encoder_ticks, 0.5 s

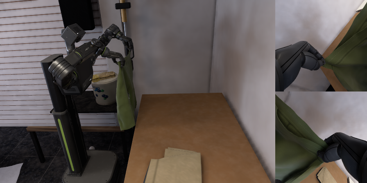R joints 141 54 -99 133 87 -70 67, 412 -107 465, 25 8 -97, 92 30 26, 0, tips 15 42 101, 18 53 105, 3 48 104, -10 46 102, -23 48 92. L joints 150 75 -107 129 96 -71 41, 412 227 480, 25 -8 -97, -92 30 -26, 0, tips 14 -41 102, 14 -48 106, 4 -41 103, -10 -39 102, -23 -41 92. Torso joints 723. Base. Camera 736 -1351 888, -16 89 -43, 99 14 -8
3650,2661,926,3560,3036,1255,2814,0,15,42,101,18,53,105,3,48,104,-10,46,102,-23,48,92,3758,2901,835,3521,3139,1236,2515,0,14,-41,102,14,-48,106,4,-41,103,-10,-39,102,-23,-41,92,723,0,0,2048

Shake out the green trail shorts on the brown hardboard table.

3648,2663,925,3565,3032,1256,2817,0,15,54,94,17,39,100,4,45,102,-10,47,102,-23,49,92,3753,2904,837,3523,3137,1236,2515,0,16,-57,93,17,-31,99,4,-38,102,-10,-39,102,-23,-41,92,675,0,0,2048
